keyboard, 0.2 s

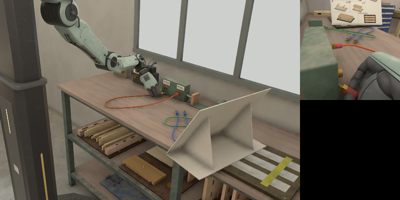R 97 697 1654, 52 85 7, 14 0 -99, 0, tips 23 40 127, 25 68 129, 8 52 84, -14 49 76. Base. Camera 694, 2 40 91, 100 -5 0

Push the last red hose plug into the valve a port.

> x1 middle 0 0 -2 ring 0 0 -1
